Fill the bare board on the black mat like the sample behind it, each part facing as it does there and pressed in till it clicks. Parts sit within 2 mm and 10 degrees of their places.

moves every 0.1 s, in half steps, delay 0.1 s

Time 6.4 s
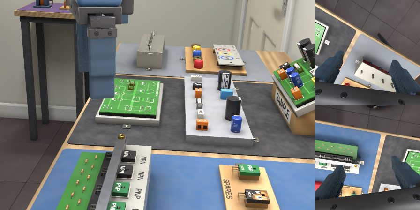C522 R483544379500600500470500596094e407510375 L480544489500600500470500595094e401500481

hold
B502501502
B508502508
B516504517
B523506524
B527507528
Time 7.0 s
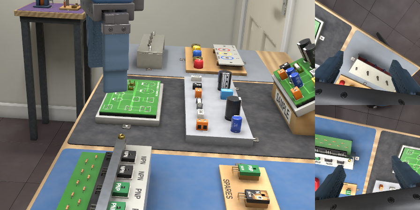C522 R487544385500600500467500594094e411510378 L480544495501600500467500594094e402500484

B529508531
R501500502 B529508531
B527507529
B522506524
B516504518
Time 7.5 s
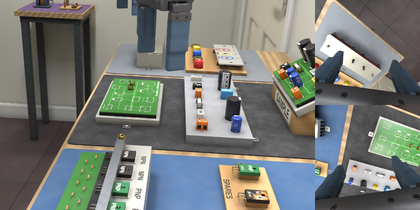C522 R506545413500600500456500590094e431510396 L485545521500600500456500590094e409500500

B509502510
hold
hold
hold
hold
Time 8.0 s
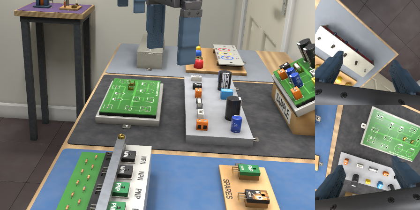C522 R508544416500600500454500589094e433510399 L485544524500600500454500589094e409500503

hold
hold
hold
hold
hold
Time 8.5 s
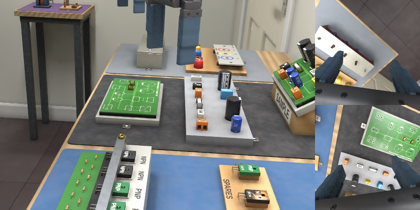C522 R508545416500600500454500589094e433510399 L485545524500600500454500589094e409500502

R530520464500536500460
R562544435500568500460
R567566433500570500460
R554580445500556500500
R531572469499532497500
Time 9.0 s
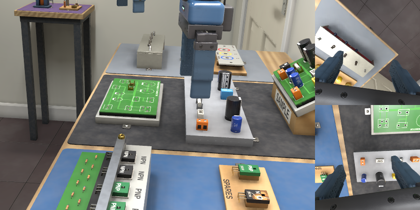C522 R519556404499600500496500600086e440508397 L485544524500600500454500589094e409500502

R510552491499510497460
R497526501499502497460
R497506501
hold
hold
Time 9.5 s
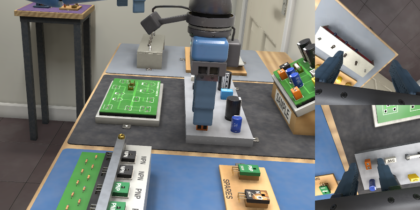C522 R521565402500600500505500600025e442508396 L485544524500600500454500589094e409500502

hold
hold
hold
hold
hold
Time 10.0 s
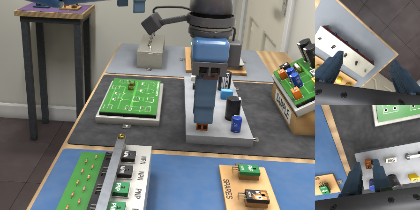C522 R522565401500600500505500600024e442508396 L485544524500600500454500589094e409500502

R499510502502500501500
R501520503
R502520501
R500514500
R500506500
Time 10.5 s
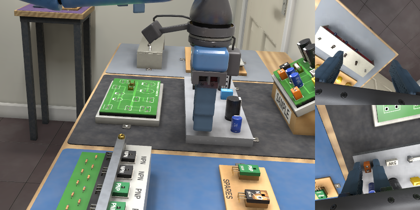C522 R522569402500600500505500600024e442508396 L485544524500600500454500589094e409500502

hold
hold
R498500499500500500476
hold
R500500500
hold
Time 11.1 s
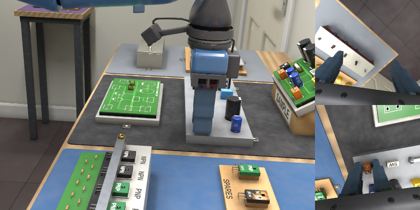C522 R522570402500600500505500600024e442508396 L485544524500600500454500589094e409500502

hold
hold
hold
hold
R500484500
R497470501500502500500
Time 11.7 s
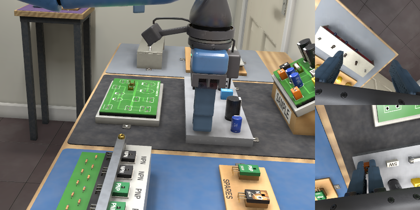C522 R522568402500600500505500600011e442508396 L485544524500600500454500589094e409500502

R487466506500512500500
R473468509500528500500
R451480518500556500500
R430494528500580500500
R417502534500594500500
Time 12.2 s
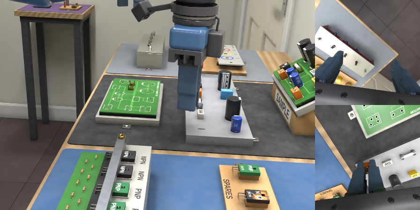C522 R511562406501600500545500590011e432510396 L485544524500600500454500589094e409500502

R413504534502600501500
R411506534502602501500
R413508534502600501500
R425512530502588501500
R441512523500572500500
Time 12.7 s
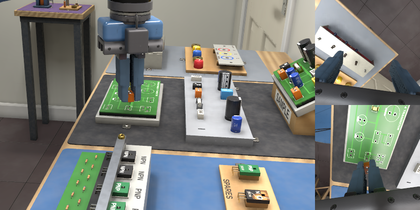C522 R488564415501600500598499519011e411511393 L485544524500600500454500589094e409500502

R460508515499548502500
R480506508501524503500
R495504502502510501500
hold
hold
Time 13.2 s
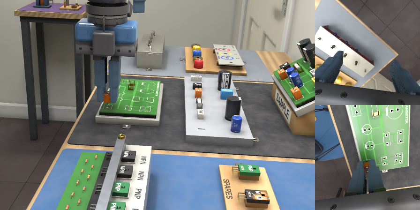C522 R483566417500600500600500495011e407511391 L485544524500600500454500589094e409500502

hold
R500504500
R500510500
R500514500
R498514499
R500516500500498500500
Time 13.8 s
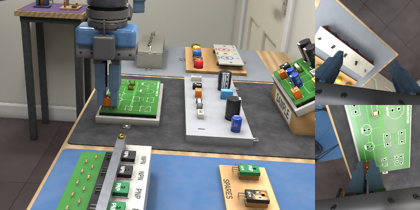C522 R483568417500600500600500495011e407511391 L485544524500600500454500589094e409500502

R500518500
R500508500
R500500500
R499498502
R499496502
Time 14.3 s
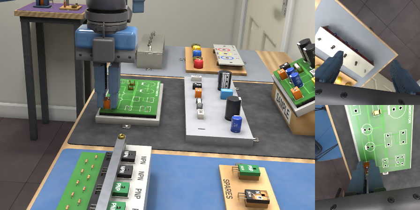C522 R483568417500600500600500495011e407511391 L485544524500600500454500589094e409500502

hold
hold
R500496500500500500510
R499496502500500500506
hold
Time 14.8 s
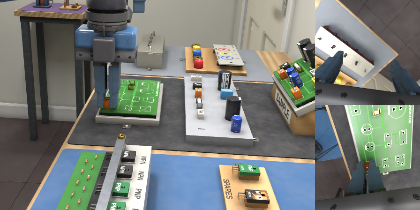C522 R483568417500600500600500495011e407511391 L485544524500600500454500589094e409500502

hold
hold
R498500499
R500498500
R501484498
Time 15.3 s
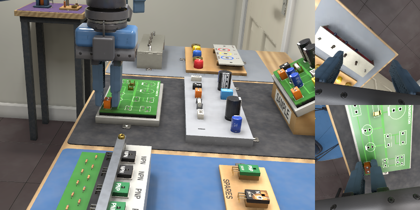C522 R482568418500600500600500495017e407511391 L485544524500600500454500589094e409500502

R501468498
R503462499
R509464499
R530478498
R557494495500500500505
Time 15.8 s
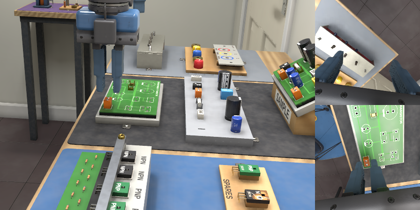C522 R483560417500600500600500495017e408511392 L485544524500600500454500589094e409500502

R581504493
R601510492
R608516490
R603518491
R586520491
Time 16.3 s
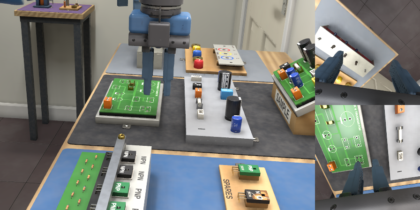C522 R509562415500600500600500495022e434510398 L485544524500600500454500589094e409500502

R566520494
R539516497
R518510498
hold
R500500500
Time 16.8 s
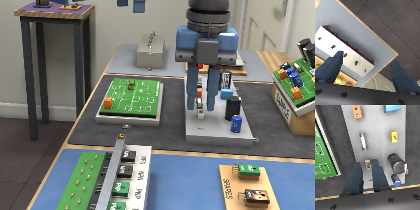C522 R522566414500600500600500495022e443507399 L485544524500600500454500589094e409500502

R500500500
hold
R500500500
R500508500
R500514500
R500514500
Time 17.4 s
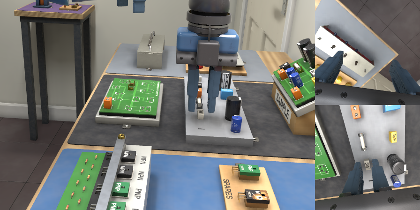C522 R522567414500600500600500495022e443507399 L485544524500600500454500589094e409500502

R500510500
hold
hold
R500500500500500500478
hold
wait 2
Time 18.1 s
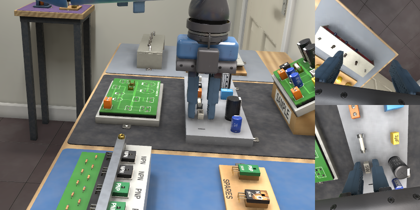C522 R523570414500600500600500495022e444507400 L485544524500600500454500589094e409500502

hold
hold
hold
hold
R498484499
R492470504
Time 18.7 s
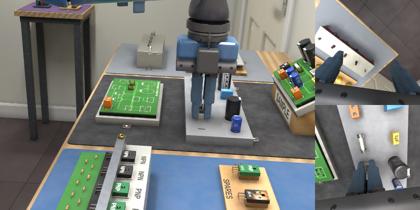C522 R523570414500600500600500495009e444507400 L485544524500600500454500589094e409500502

R465468521
R434476542
R409492558
R401506562
R434512540
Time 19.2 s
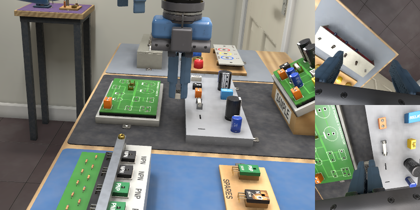C522 R507564424501600500600499496009e428511399 L485544524500600500454500589094e409500502

R476510515
R497506503
hold
hold
hold
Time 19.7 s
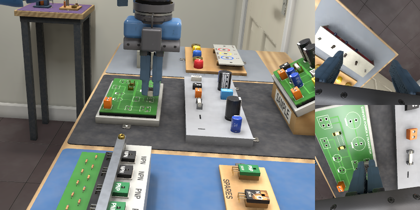C522 R501566427500600500600500495009e426511398 L485544524500600500454500589094e409500502

hold
hold
R500506500
R500512500
R498514499
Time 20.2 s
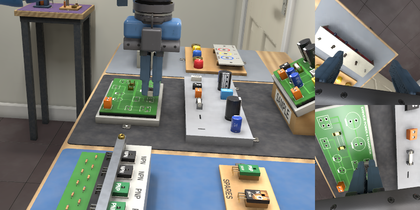C522 R501566428500600500600500495009e426511398 L485544524500600500454500589094e409500502

R498514499
R500516500
R500520500
R500510500
R498500499
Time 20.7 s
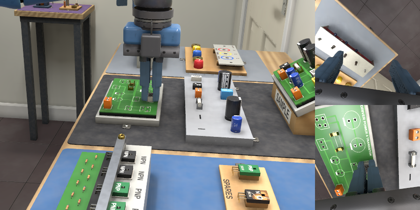C522 R501568427501600500600499495009e426511398 L485544524500600500454500589094e409500502

R497496501
hold
hold
hold
R500496500500500500510
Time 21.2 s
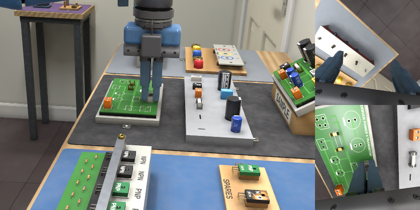C522 R501568427501600500600499495009e426511398 L485544524500600500454500589094e409500502

R499496502499500502506
hold
hold
hold
hold
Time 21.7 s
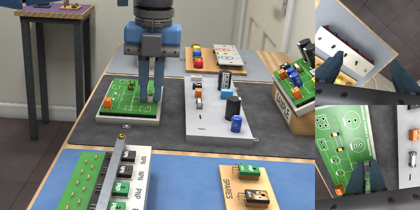C522 R501568428500600500600500495015e426511398 L485544524500600500454500589094e409500502

R501498498
R501482498
R504466499504500499504
R523466500518500498500
R549476501532500499500
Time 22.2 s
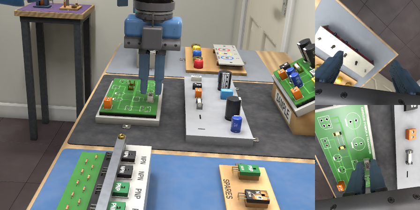C522 R502563428500600503600500496015e427511398 L485544524500600500454500589094e409500502

R580496503554500498500
R599514502567500497500
R580516497552500498500
R546512497529500498500
R517506500513502498500
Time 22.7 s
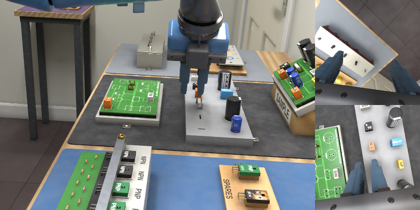C522 R522564428502588547600501496019e442508396 L486544524500600500454500589094e409500502

R502500501
hold
hold
hold
hold
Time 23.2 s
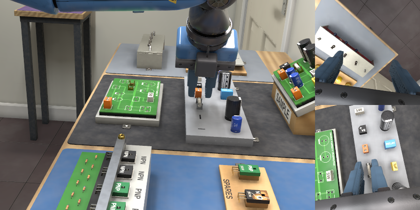C522 R523564428502587550600500495019e442508396 L485544524500600500454500589094e409500502

R502502501
hold
hold
hold
R498508499
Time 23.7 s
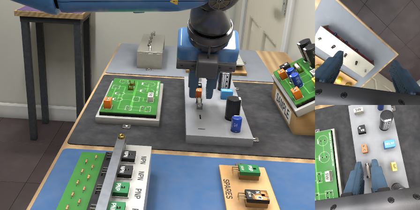C522 R523565428502587550600500495019e442508396 L485544524500600500454500589094e409500502

R498514499
R498514499
R500510500
hold
hold
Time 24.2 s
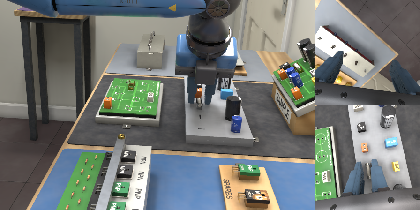C522 R523568428502587550600500495019e442508396 L485544524500600500454500589094e409500502

R498498499501498498481
hold
R500500500500500500500
hold
hold
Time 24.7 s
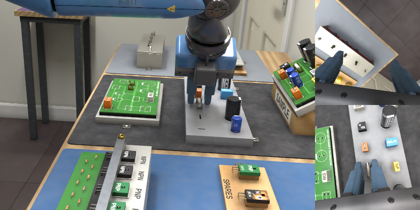C522 R523568428503586550600500496019e442508396 L485544524500600500454500589094e409500502

hold
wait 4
R497498501
hold
hold
R498484499
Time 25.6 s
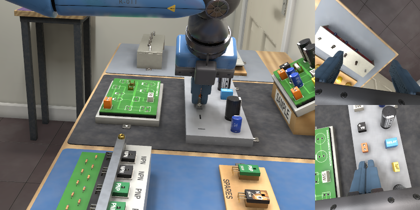C522 R523567428503586550600499496005e442508396 L485544524500600500454500589094e409500502

R496468501
R487460506
R471464515
R447478530
R424494540
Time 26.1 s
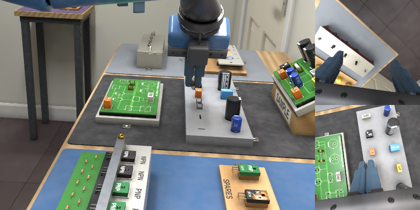C522 R516559432503587550600500495005e435510396 L485544524500600500454500589094e409500502

R408502548
R405506551
R419510543
R437514533
R463512521
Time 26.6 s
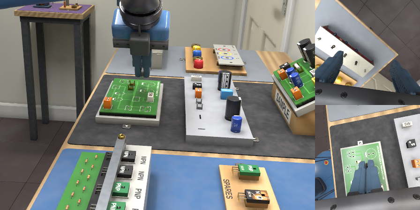C522 R493561443503587550600500495005e415511394 L485544524500600500454500589094e409500502

R484508509
R495504502
hold
hold
hold
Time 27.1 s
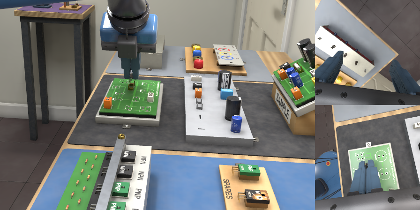C522 R491563445502586550600500496005e413511393 L485544524500600500454500589094e409500502

R500506500
R502514501
R502518501
R500516500
R499516502
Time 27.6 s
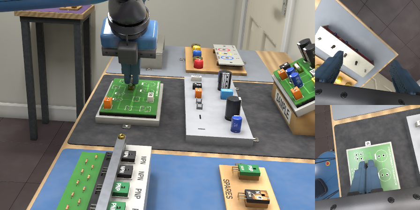C522 R491565445502586550600500496005e413511394 L485544524500600500454500589094e409500502

R499520502
R500510500
R499496497497500501500
hold
R499494497
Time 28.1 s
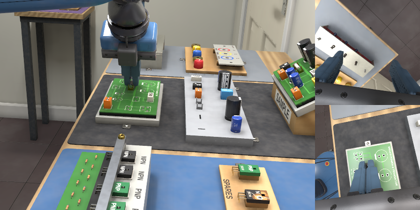C522 R491566445503587550600500496005e413511394 L485545524500600500454500589094e409500502

hold
hold
R499494497500500500510
R499494497500500500508
hold
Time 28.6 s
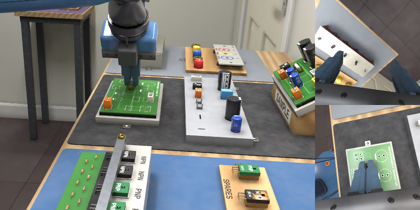C522 R491566445502587550600500495005e413511394 L485544524500600500454500589094e409500503

hold
hold
hold
R500498500
R502492501
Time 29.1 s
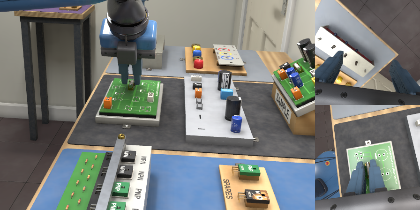C522 R491565444503587550600500495013e413511393 L485544524500600500454500589094e409500502

R501484503
R500480500
R501480498497500501500
R518488496491500501500
R543498492480500501511
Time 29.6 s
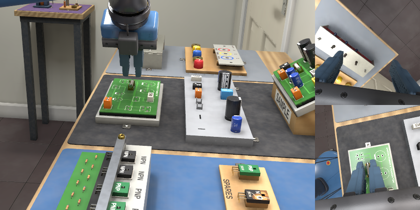C522 R492561444502588548600500495013e413511394 L485544524500600500454500589094e409500502

R580508484463500502500
R613514477448500502500
R615514476445500504500
R599512479452500502500
R562510486470500500500
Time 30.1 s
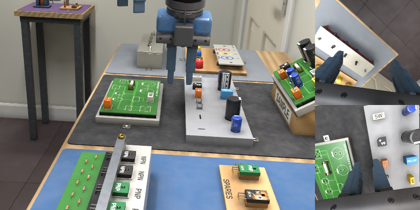C522 R517564439500599511600500496024e439508403 L485544524500600500454500589094e409500502

R529506491485500499500
hold
R499500497498500499500
R500500500
hold
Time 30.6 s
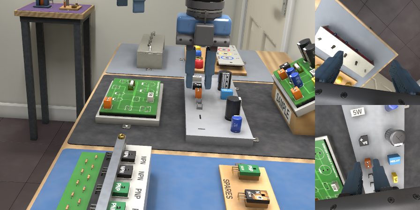C522 R523565438500600500600500496024e449504408 L485544524500600500454500589094e409500502

hold
hold
R498510499
R498520499
R500520500
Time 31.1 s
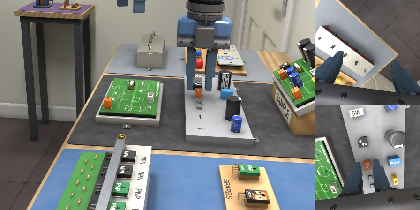C522 R523568438500600500600500496024e449504408 L485544524500600500454500589094e409500502

R500516500
R500508500
hold
hold
R500498500500500500476
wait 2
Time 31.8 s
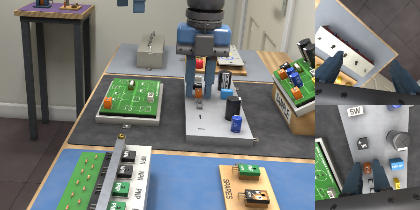C522 R524570438500600500600500496024e450504408 L485544524500600500454500589094e409500502

hold
hold
hold
hold
hold
R498490499
